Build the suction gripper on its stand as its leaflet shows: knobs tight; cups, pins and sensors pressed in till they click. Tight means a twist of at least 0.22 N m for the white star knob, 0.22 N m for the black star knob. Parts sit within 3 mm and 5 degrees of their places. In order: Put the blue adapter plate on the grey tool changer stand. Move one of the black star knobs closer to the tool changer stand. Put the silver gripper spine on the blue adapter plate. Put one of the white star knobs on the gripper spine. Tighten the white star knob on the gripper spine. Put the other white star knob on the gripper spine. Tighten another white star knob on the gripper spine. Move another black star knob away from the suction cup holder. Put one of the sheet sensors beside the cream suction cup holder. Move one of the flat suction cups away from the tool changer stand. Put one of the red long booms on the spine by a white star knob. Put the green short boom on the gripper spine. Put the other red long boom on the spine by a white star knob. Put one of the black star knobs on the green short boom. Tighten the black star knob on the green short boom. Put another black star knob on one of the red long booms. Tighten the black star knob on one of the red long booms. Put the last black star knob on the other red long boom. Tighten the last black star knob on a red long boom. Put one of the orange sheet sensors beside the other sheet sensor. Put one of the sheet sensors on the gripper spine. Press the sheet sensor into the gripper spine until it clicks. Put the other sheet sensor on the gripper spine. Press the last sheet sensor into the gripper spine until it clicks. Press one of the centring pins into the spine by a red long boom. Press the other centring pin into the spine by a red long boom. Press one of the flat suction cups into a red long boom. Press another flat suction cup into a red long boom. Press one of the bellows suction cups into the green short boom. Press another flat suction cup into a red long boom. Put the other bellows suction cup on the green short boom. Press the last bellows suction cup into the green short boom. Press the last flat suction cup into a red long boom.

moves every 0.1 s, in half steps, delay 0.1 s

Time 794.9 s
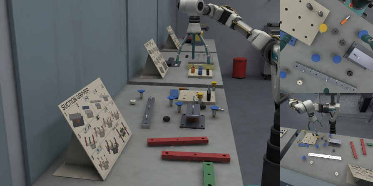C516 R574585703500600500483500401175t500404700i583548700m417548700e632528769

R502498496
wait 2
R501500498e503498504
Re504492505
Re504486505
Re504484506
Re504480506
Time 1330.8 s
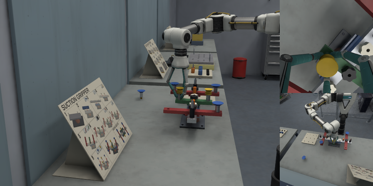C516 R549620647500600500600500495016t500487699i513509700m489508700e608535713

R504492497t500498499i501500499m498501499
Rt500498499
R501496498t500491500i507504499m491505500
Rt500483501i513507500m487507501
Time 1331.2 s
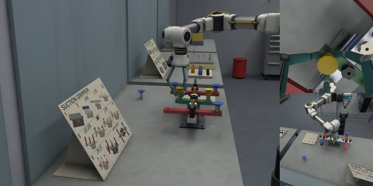C516 R549619647500600500600500495022t500483698i516510699m487509699e608535713

Rt500483501i514507500m486507501
R504498497t500492501i508504500
hold
hold
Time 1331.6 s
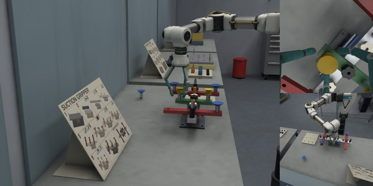C516 R550618647500600500600500495054t500466699i529517699m472516700e608534713

R501476498t500495500i504502500m495503500
R501452498
R501424498
R504412497
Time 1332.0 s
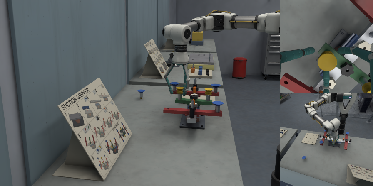C516 R549614647500600500600500495063t500462699i532519699m468519700e608533713

R502418496
R502436496
R502462496
hold
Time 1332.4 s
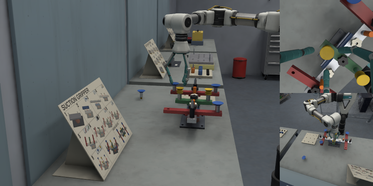C516 R550602647500600500600500495064t500462699i533519699m467519700e608527713

hold
R501496498
hold
hold
B502497500
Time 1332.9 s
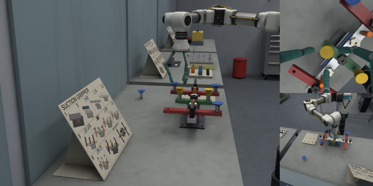C516 R549600647500600500600500495064t500462699i533519699m467519700e608526713

B509489499
B518476499
B527464498
B532456498
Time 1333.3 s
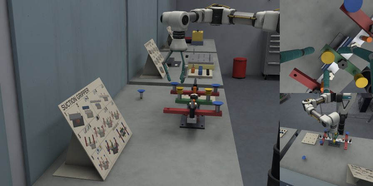C516 R546600652500600501600500495064t500462699i533519699m467519700e606527719

B534454497
B533456497
B529462498
B522472499
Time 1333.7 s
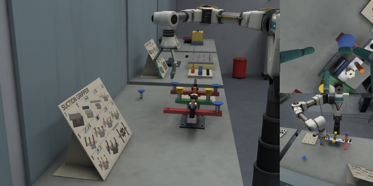C516 R536601678500600500600500494064t500462699i533519699m467519700e597527741

B513485499
R504494479
hold
hold
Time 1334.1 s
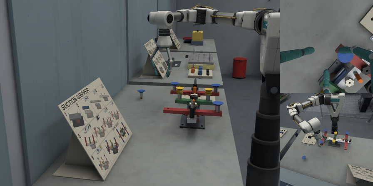C516 R533600684500600500600500494064t500462699i533519699m467519700e591526749

hold
hold
hold
hold
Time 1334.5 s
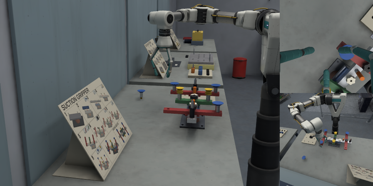C516 R532600683500600500600500494064t500461699i533519699m467519700e592526749

hold
hold
hold
hold
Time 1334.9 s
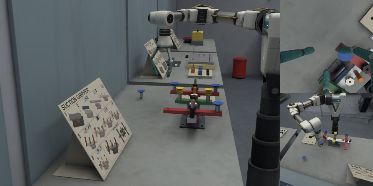C516 R533600684500600500600500494064t500462699i533519699m467519700e592526750

hold
hold
R493508519
R480520544
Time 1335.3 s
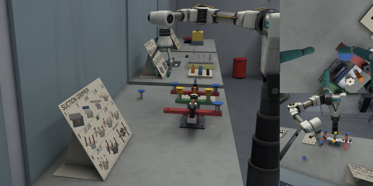C516 R533600684500600500600500494064t500462699i533519699m467519700e592526749

R466536575
R457546593
R451552605
R449554609
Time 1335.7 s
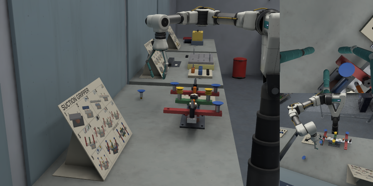C516 R527607696500600500600500494064t500461699i533519699m467519700e595529752

R449552609
R449552609
R449552609
R449554609502498501500
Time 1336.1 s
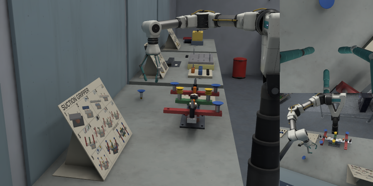C516 R518616715501600500600499494064t500461699i533519699m467519700e597534755

R449552609
R450554607
R451552605
R455554596
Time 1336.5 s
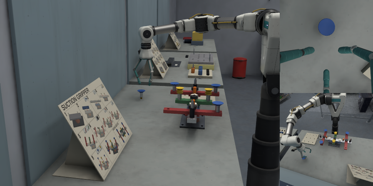C516 R509625733501600500600499494064t500461699i533519699m467519700e595539753

R466548575
R478542552
R488526528
R497512510
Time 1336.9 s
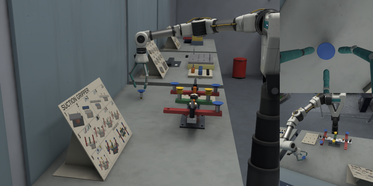C516 R503634746501600500600499494064t500461699i533519699m467519700e592544748

hold
hold
hold
hold
hold
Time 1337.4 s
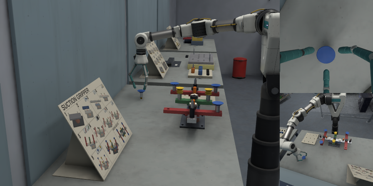C516 R503635747500600500600500495064t500461699i533519699m467519700e591545747

hold
R503494499
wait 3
R503516495499500502500
R502534492
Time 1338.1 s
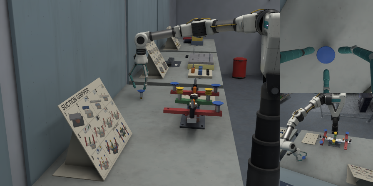C516 R503634747500600500600500494064t500461699i533519699m467519700e591545747

R504550493
R503552495
R504548497
R502540496
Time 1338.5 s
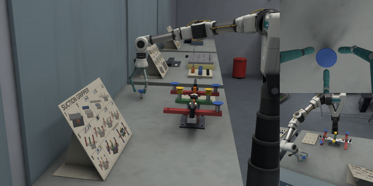C516 R502642746500600500600500494064t500461699i533519699m467519700e591549746

R503526495
R502512496
hold
hold
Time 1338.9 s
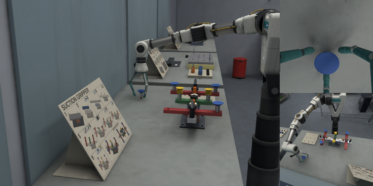C516 R502647746500600500600500494064t500461699i533519699m467519700e590552744

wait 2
Rt500503500i498499500m502498500
Rt500508500i493496500m507496500
R504496497t500512500i490494500m510494500
Rt500512500i490494500m511494500
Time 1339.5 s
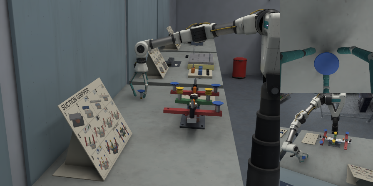C516 R502648746500600500600500494054t500467699i529517699m471516700e590552744

Rt500512500i490494500m511494500
Rt500512500i490494500m511494500
Rt500511500i490494500m509495500
Rt500505500i496498500m505497500
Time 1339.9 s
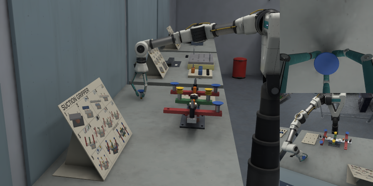C516 R502647746500600500600500494022t500483699i516509699m485509700e590552744

Rt500503500i496498500m503498500
Rt500505498i494496498m508496497
Rt500512495i486491494m515491493
Rt500517493i480488491m521488490
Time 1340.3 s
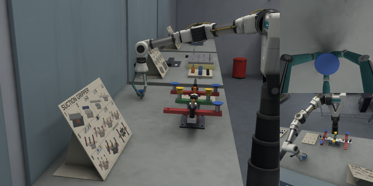C516 R502647746500600500600500494016t500486699i513508700m488507700e590552744

R504494497t500515494i479488491
R504476497
R504456497
R502444496m519488492
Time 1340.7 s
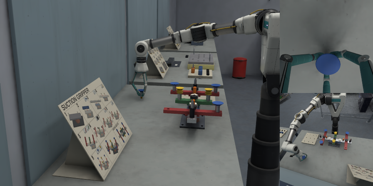C516 R503646746500600500600500495013t500488698i512507699m489507699e590552744

R502448496
R502464496
hold
hold
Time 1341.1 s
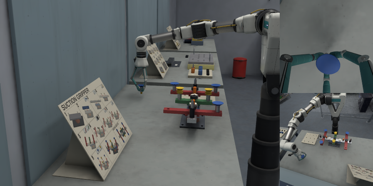C516 R502639746499600500600501494013t500488698i512507699m490507699e591548747

hold
hold
R509482473
R516468447
R523460411501500498500
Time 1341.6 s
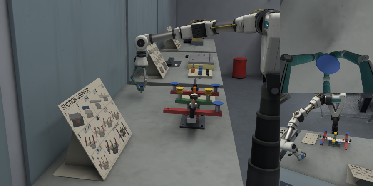C516 R503638746500600500600500494012t500488698i512507699m490506699e591547747

R528464384
R532470366e493482496
R534474358501500498500e489482490
R535474356e482484482
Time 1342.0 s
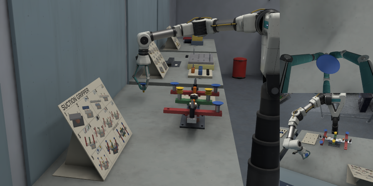C516 R506633729500600501600500495012t500488698i512507699m490506699e592544749

R535474356499500497500
R535474356500500496500
R535474356
R533474355
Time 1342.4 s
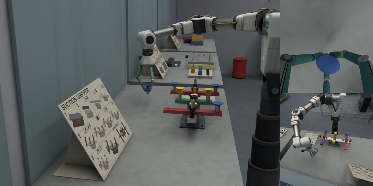C516 R512629706501600501600499494012t500488698i512507699m490506699e589541746

R535474356499500497500
R534474358t500513496i481487491m517488492
R534474358499500497500
R534474358499500497500
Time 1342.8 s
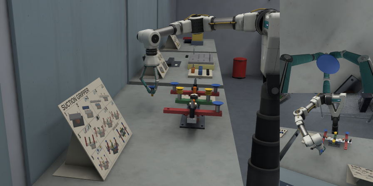C516 R517625682502600501600498494012t500488698i511507699m490506699e584539737

R535474356
R535474356499500497500
R533474355
R532474357501500498500
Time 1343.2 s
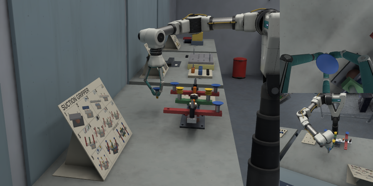C516 R523621658504600501600496494012t500488698i511506698m490505698e577538725

R534474358501500498500
R534474358
R534476358501500498500
R534476358
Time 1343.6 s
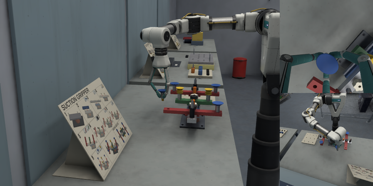C516 R528617635505600501600495494012t500488698i511506698m490505698e572537709

R533480364501500498500t500511496i485490493m514492494
R527492390t500509498i488491495m511494496
R520506421
R511510456
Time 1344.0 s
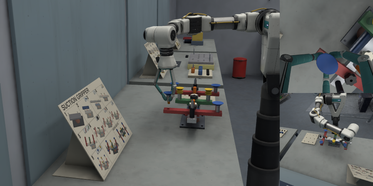C516 R533614612506600502600494494012t500488698i512506698m490505699e570536690

Ri487492494
R504502493
hold
hold
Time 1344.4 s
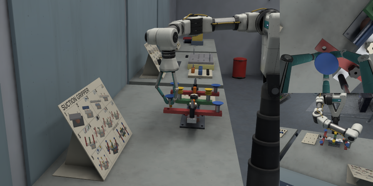C516 R535616607506600502600494494014t500487699i513506699m489506699e570537686

hold
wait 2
R502498501
R502500501
Rt500511496i485492494m513492495
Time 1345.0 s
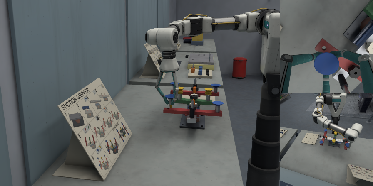C516 R535616607506600502600494494015t500487699i513506699m488506699e570537686

hold
Ri484492493m514492494
Ri484491493
hold
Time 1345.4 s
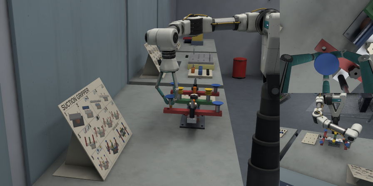C516 R535616607506600502600494494015t500487699i513507699m488506699e570537686

R499498502499500502500i485491494m515492494
R495500506497500505500
R492502512496500507500t500512496i484490493m516491493
R491502513495500509500
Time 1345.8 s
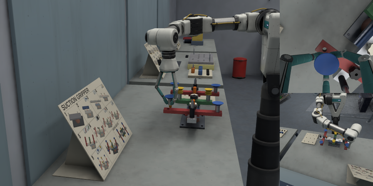C516 R534616608504600501600496494014t500487699i513507699m488506699e570537687

R493504510i483490493m517491493
R495506504
R500508500t500513496
R501508498
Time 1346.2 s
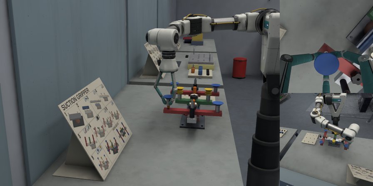C516 R532617610501600499600499494014t500487699i513507699m488506699e570537691

R502510496t500513495i482490492
R502510496i481489492m518490492
R502508496t500514495
Rm519490492
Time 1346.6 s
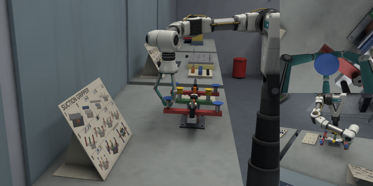C516 R532619610501600499600499494014t500487699i513507699m488506699e570538690

R503504499i480489491
hold
hold
hold
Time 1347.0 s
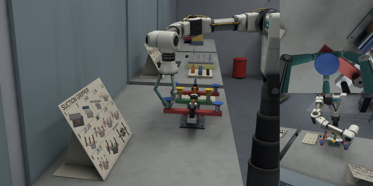C516 R532620610501600499600499494014t500487699i513507699m488506699e570539690

R504506497t500518493i476487489m523487489
R502514496t500524490i468482484m531483484
R503522499i467482483m532482483
R503524499t500524490i467481483m533482483
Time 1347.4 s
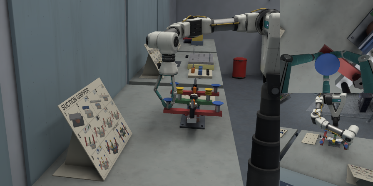C516 R532621610501600499600499494013t500488698i512507698m489506699e570539690

R504526497
R503530499502500501500
R503530499t500525490i468482485
hold
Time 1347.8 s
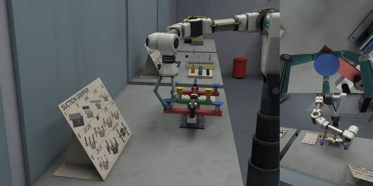C516 R532622610500600499600499494013t500487698i512506698m489505698e570540690

R503528499
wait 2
R503516499
R503504499
R503494499
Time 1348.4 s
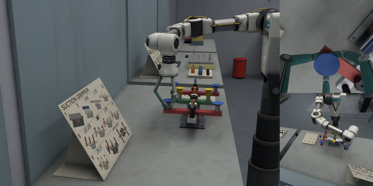C516 R532622610500600499600500494013t500488698i512506698m489506698e570540690

R503486499
hold
hold
R505488498
